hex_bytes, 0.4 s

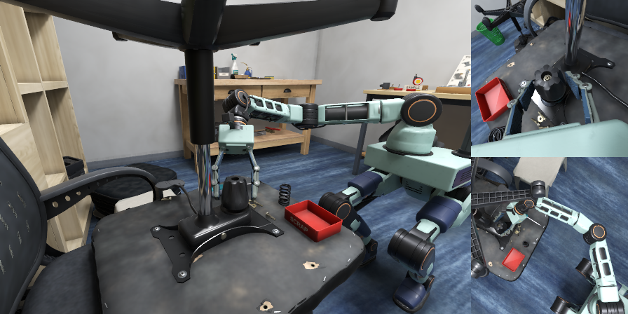R 1 263 493, -1 68 -73, -100 -1 0, 77. Base. Camera 886, 0 33 94, 100 0 0

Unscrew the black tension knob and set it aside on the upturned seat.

7FA7FB80967983694470A800800800
